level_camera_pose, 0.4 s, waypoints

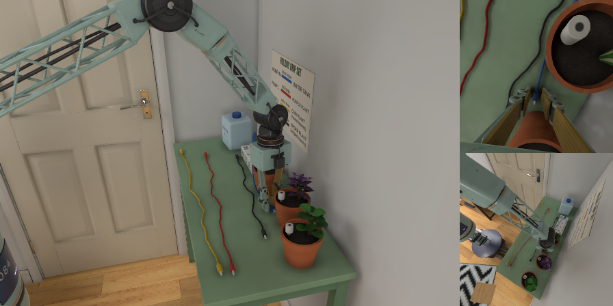R 129 751 1018, 3 100 -5, 88 0 48, 30. Camera 776, -1 47 88, 100 3 0
R532688505503600495588500548030

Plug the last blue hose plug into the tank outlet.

R532688504503600496588500548000
